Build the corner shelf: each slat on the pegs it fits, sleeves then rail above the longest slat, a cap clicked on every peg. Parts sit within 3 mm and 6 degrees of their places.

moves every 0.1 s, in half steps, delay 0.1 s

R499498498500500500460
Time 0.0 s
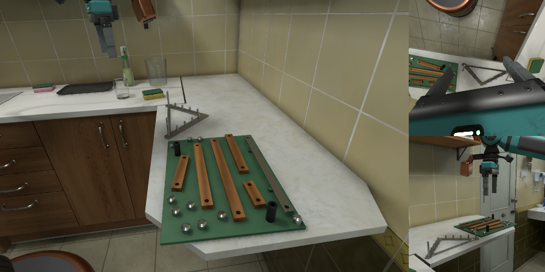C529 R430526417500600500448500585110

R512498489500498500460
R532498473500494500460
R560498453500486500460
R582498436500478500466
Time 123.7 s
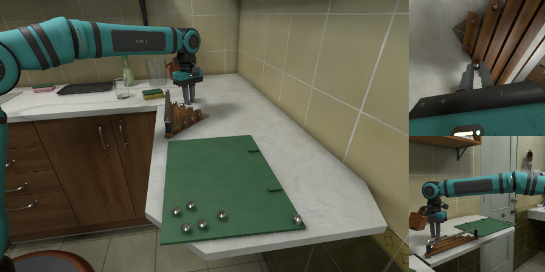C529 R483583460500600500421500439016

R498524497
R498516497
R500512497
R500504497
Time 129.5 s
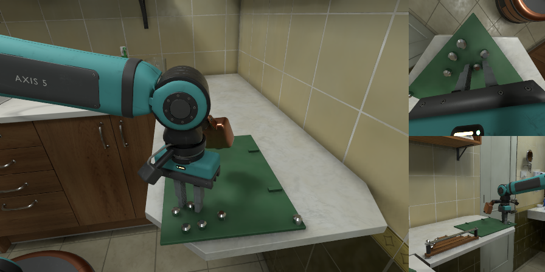C529 R491588329500600500408500539026

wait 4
R495498504
hold
hold
hold
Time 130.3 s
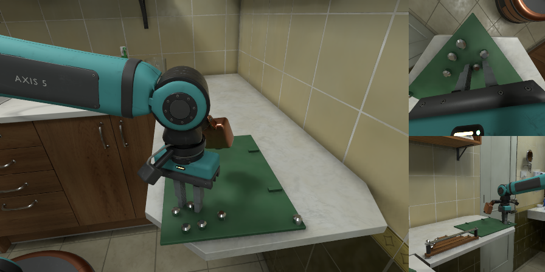C529 R491588329500600500408500539026

hold
R497496500499500498474
hold
hold
hold
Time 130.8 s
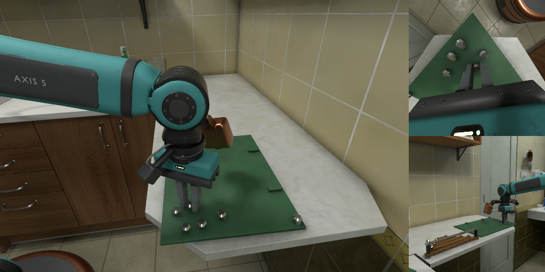C529 R491588329500600500408500539016

R497486502
R496462505
R498440524
R498434561
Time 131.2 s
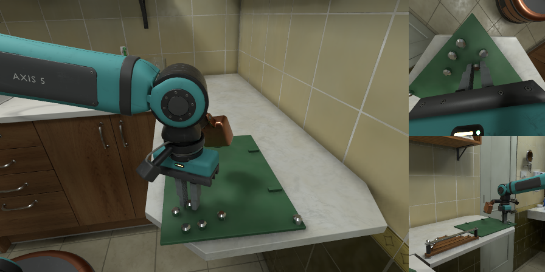C529 R491585330500600500408500539016

R499444598
R498466624
R496482635
R497492640
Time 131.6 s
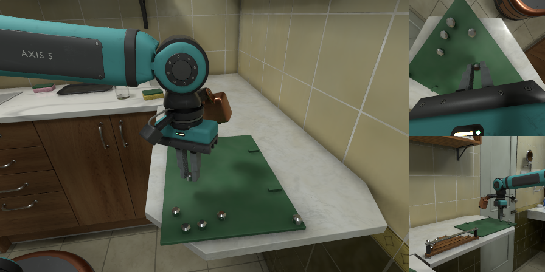C529 R491577345500600499408501539016

R497496642
R498500644
R498500644
R498498644
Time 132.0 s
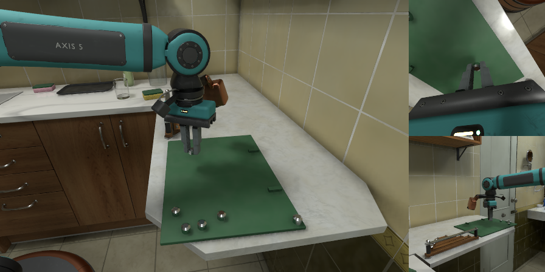C529 R491577369500600499408501539016

R497498642503500500500
R498498644
R497500642
R498500644
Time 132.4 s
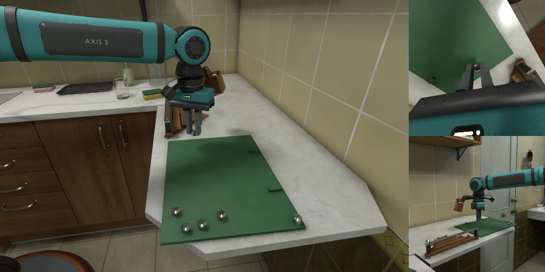C529 R491577392500600500408500539016

R498498644
R498500644
R498498644
R497498642
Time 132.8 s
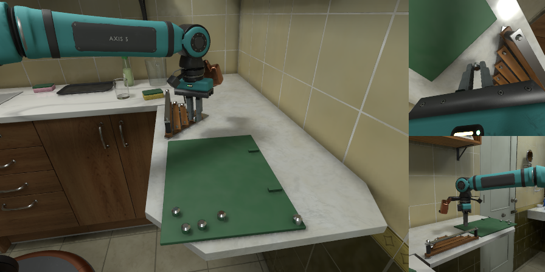C529 R491577419500600500408500539016

R498498641
R498500641
R499500633
R498500614
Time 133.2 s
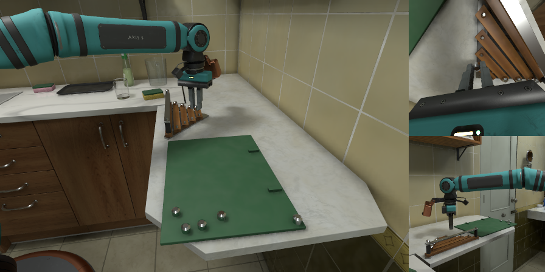C529 R491577443500600500408500539016

R498498584
R497496550
hold
hold
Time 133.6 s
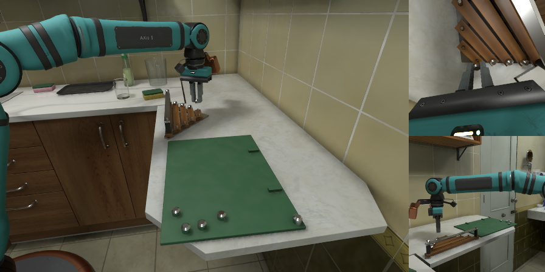C529 R491577453500600500408500539016

R499498498
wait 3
R500498497
R501498494
hold
hold
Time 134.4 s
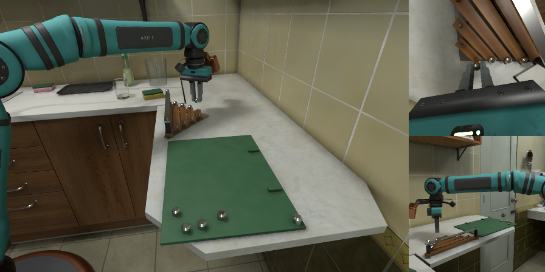C529 R491577454500600500408500539016

hold
hold
R500520497
R500542497
R500550497
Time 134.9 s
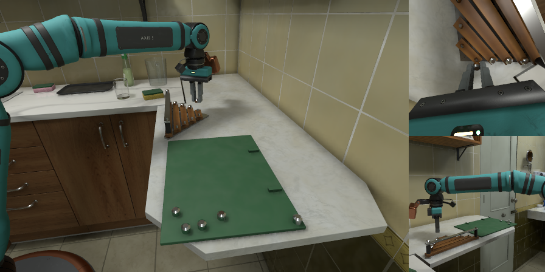C529 R491579453500600500408500539016

R499540498
R499530498
R499524498
R499518498
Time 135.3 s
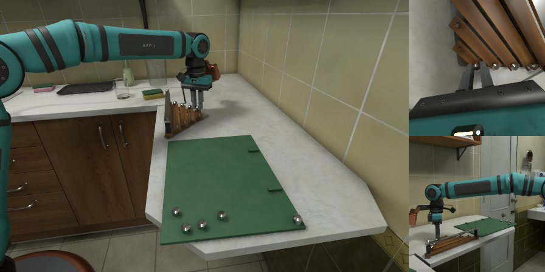C529 R492586453500600500408500539016

R499510498
R499504498
R499496498
R499494498
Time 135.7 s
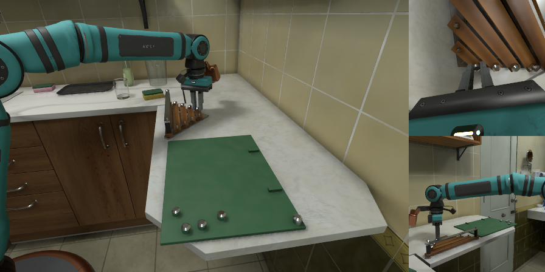C529 R491586453500600500408500539016

hold
hold
R499494498500498500510
hold
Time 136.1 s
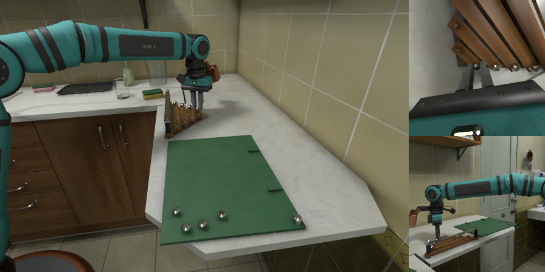C529 R491586453500600500408500539016

hold
hold
R500492497
R498470494
R498448484
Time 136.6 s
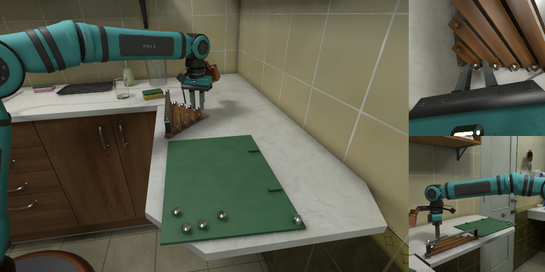C529 R492585453500600500407500538026

R495446446
R494458405
R493474370
R492486356
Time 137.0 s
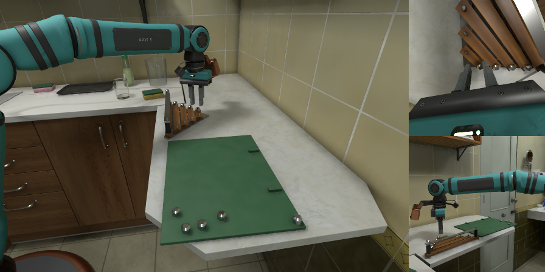C529 R491578444500600500407500538026

R493494353
R491498354
R490498353
R490498353
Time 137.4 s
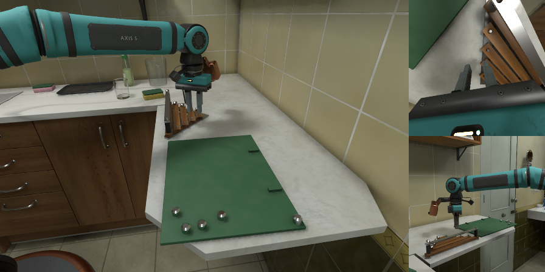C529 R490577420500600501407500538026

R490496353
R490496353
R490498353
R490498353
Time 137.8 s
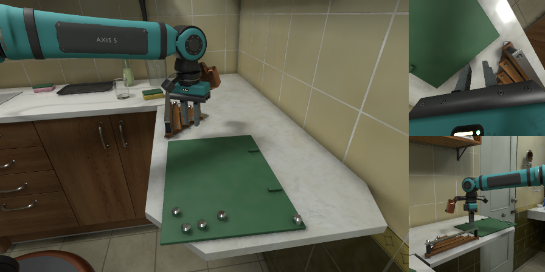C529 R488577396500600501407500538026

R491498354
R491498354
R491498354
R490496353
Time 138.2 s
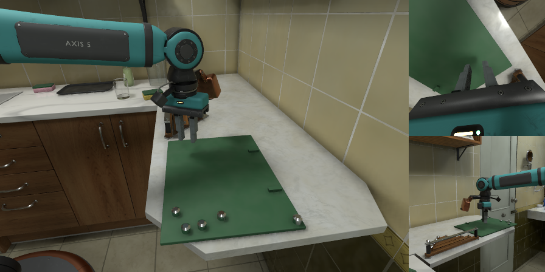C529 R487577372500600501407500538026

R490496353
R490496353
R491498354
R491502357
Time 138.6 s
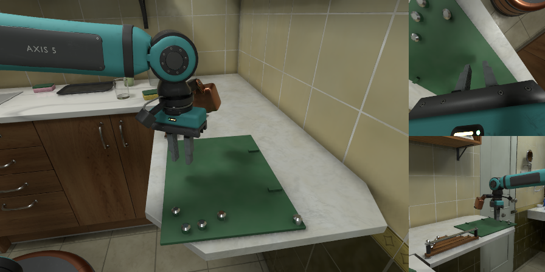C529 R485577344500600501407500538026

R492508376
R493514400
R496512438
R497506470
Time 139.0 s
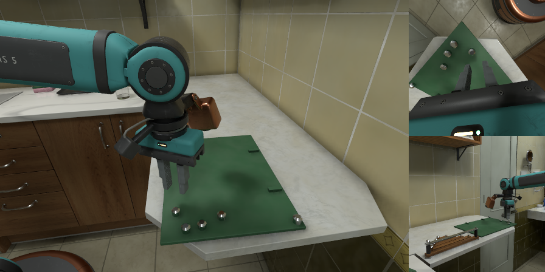C529 R484579328500600501407500538026

hold
hold
hold
R498498501500502500500
hold
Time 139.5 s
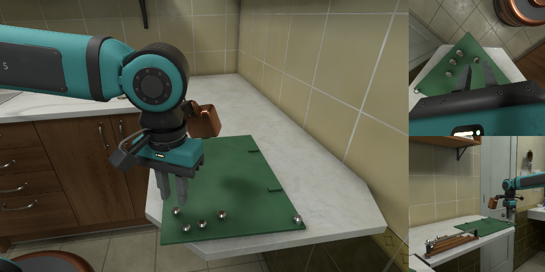C529 R484579325500600500408500538026

R498504501
R497518500
R497532500
R497540500
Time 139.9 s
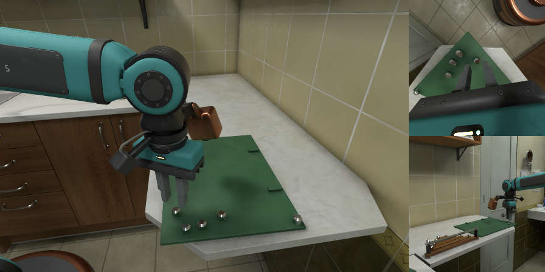C529 R484582325500600500408500539026

R498538501
R498530501
R497520502
hold
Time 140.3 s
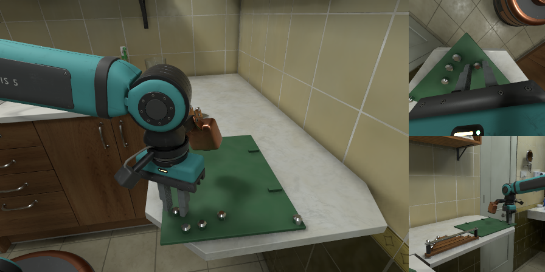C529 R484588325500600500408500539026

hold
R497498500
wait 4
R497496502
hold
hold
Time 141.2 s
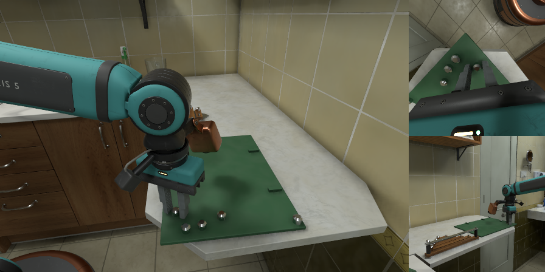C529 R484588326500600500408500539026

R497498502
hold
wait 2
R497498500500500500474
hold
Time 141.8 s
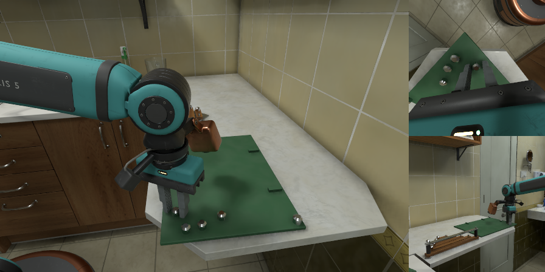C529 R484588326500600500408500539016

hold
hold
R497484500
R498460501
R497428502
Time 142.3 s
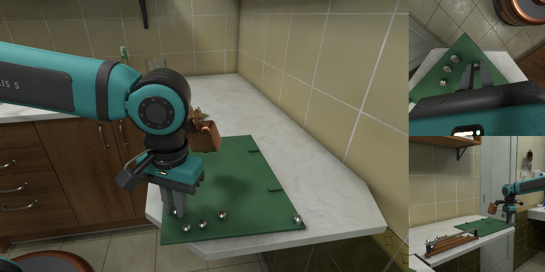C529 R484587326500600500408500539016

R496398505
R494390525
R486402558
R479430593
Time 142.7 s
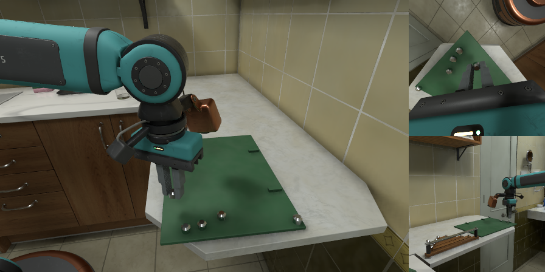C529 R483572328500600500408500539016

R475460616
R473482628
R472494633
R471498634
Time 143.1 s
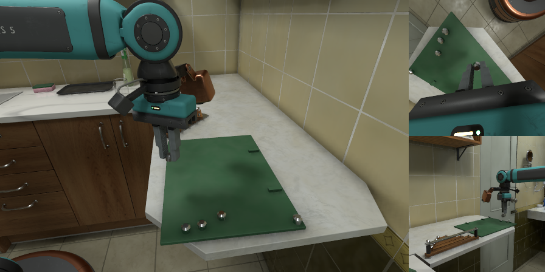C529 R480565349500600499408500539016

R471498634
R471498634
R472498636
R472498636
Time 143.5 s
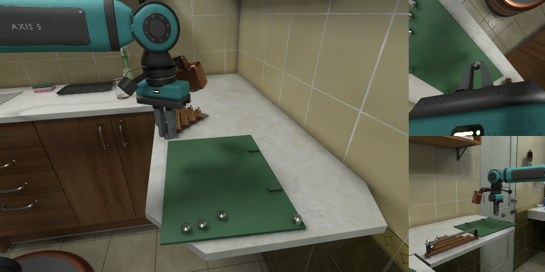C529 R476565369500600499408500539016

R472498636
R472500636
R473500635
R475500624
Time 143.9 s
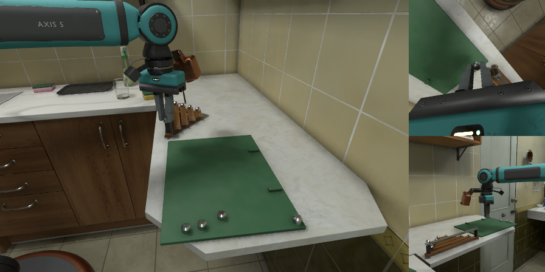C529 R472565391500600499408500539016

R477500607
R483500578
R490498543
hold
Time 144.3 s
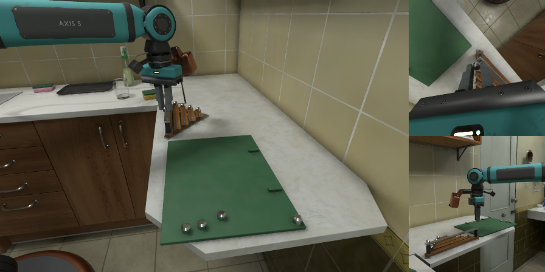C529 R469565408500600500408500539016

hold
hold
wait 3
R499500498
hold
